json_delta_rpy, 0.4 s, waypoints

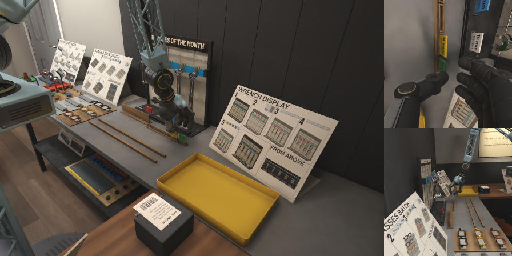R 577 -312 937, 42 -6 -91, 90 -12 42, 14, tips 0 -11 175, 30 27 179, 0 26 178, -30 27 179. Camera -171 -827 1437, 75 46 -48, 53 -84 3

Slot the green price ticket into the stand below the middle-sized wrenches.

{"arm": {"position": {"x": -1.4, "y": -3.3, "z": -43.2}, "rotation": {"roll": -0.1, "pitch": -0.5, "yaw": 0.0}, "thumb": {"thumb_x": 0.0, "thumb_y": -0.2, "thumb_z": -0.1}, "index": {"index_x": 0.0, "index_y": 0.5, "index_z": 0.2}, "middle": {"middle_x": 0.0, "middle_y": 0.2, "middle_z": -0.1}, "ring": {"ring_x": 0.0, "ring_y": 0.2, "ring_z": 0.3}}}
